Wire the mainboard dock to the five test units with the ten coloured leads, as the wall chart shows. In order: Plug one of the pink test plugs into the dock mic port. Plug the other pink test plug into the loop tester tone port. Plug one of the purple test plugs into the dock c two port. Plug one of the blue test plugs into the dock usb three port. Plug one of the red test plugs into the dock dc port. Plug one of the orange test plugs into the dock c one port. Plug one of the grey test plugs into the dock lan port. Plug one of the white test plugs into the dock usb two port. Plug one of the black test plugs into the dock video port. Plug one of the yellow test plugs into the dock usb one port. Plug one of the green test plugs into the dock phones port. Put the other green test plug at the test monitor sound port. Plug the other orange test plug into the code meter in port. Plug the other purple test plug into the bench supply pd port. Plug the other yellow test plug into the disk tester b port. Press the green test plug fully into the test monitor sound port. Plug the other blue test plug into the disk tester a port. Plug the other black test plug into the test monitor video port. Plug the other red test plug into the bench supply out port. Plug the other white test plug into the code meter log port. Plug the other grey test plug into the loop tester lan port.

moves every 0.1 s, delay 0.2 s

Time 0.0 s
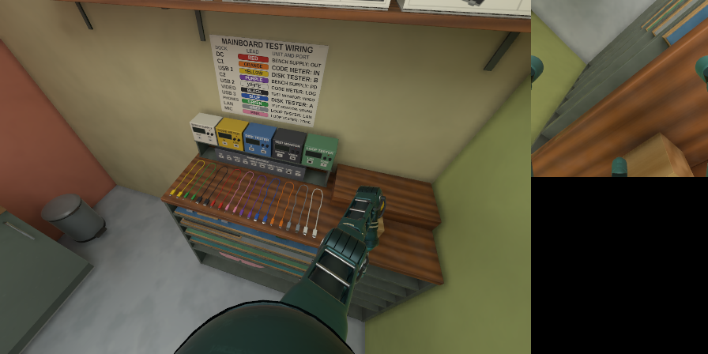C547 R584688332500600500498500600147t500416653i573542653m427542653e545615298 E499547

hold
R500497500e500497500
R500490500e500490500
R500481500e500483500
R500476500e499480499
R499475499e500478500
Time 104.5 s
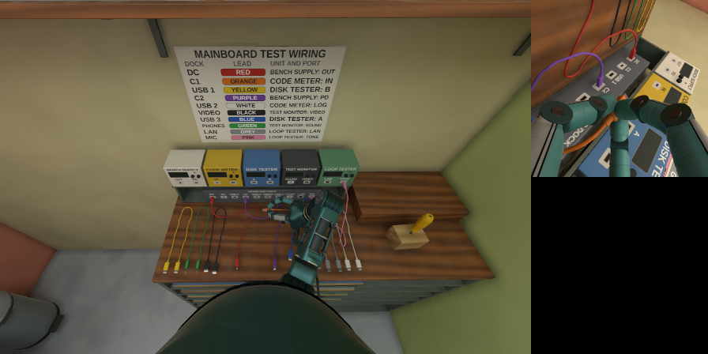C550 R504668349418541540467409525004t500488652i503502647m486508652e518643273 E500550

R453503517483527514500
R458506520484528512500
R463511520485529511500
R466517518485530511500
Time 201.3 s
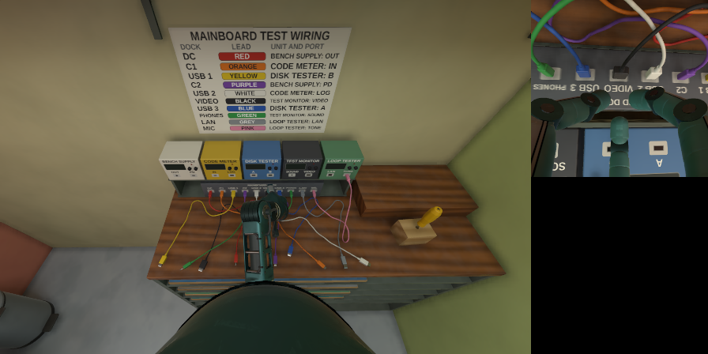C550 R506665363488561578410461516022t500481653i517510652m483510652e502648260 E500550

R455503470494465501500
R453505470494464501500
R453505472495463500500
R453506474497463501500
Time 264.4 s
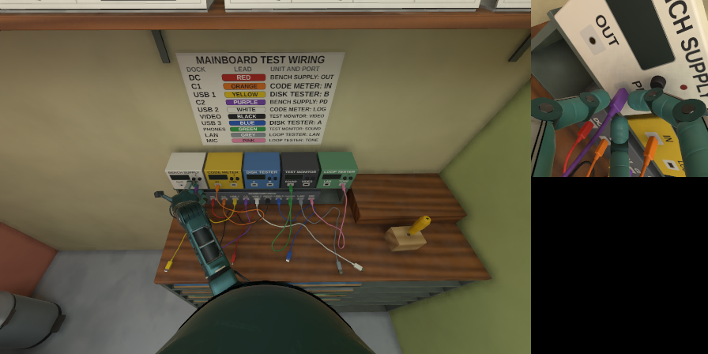C550 R434666371498546589586456525021t500480652i516509652m483510652e486643270 E500550

R499483486502496498500
R495485487507487493500
R490489491513479489500
R487492493516475487500
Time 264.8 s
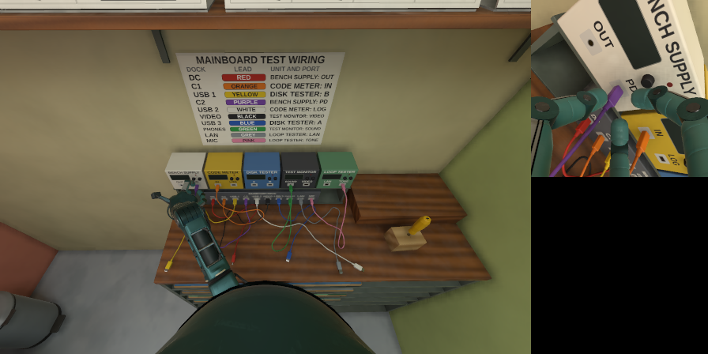C550 R434661367495544589584454528028t500477652i519511652m481511652e487644268 E500550

R485491493517474487500
R484491492517473487500
R483490490518473487500
R483489490518473487500
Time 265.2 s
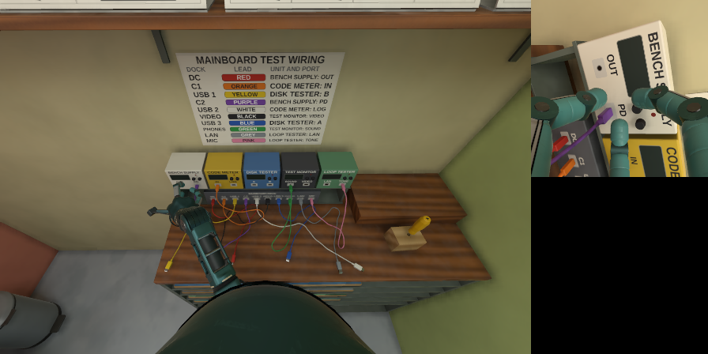C550 R428658364473529592565435540028t500477652i519511652m480511652e490646264 E500550

R483489490519473488500
R483489489519473489500
R484491487519473489500
R485493486520473489500
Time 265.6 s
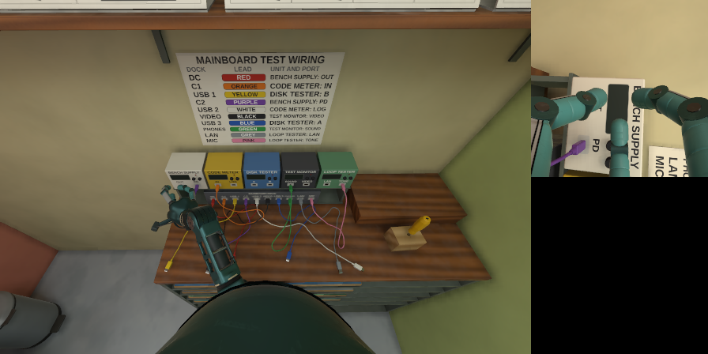C550 R419652359440512579533414538028t500477652i519511652m480511652e491646264 E500550

R487494485520473490500
R488494484520473491500
R489494484520473492500
R489493484521473492500
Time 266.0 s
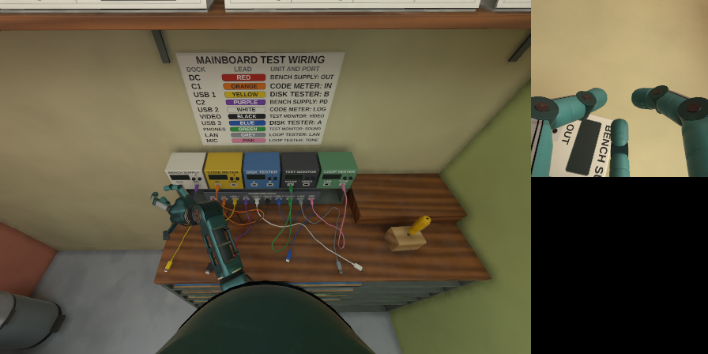C550 R413649352415504553508402520028t500477652i519511652m480511652e492645267 E500550

R490493483521473492500
R492492483522473493500
R493492482522472494500
R494491483522472495500
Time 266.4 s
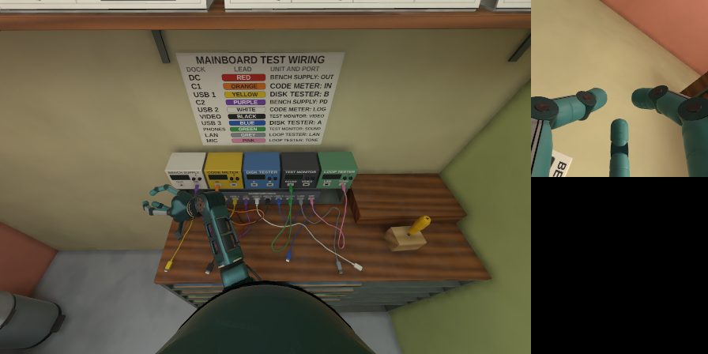C550 R408646345402503519495401491028t500477652i519511652m480511652e490643273 E500550

R496490483522473496500
R497490483522473497500
R498491483521473497500
R498491484521473497500
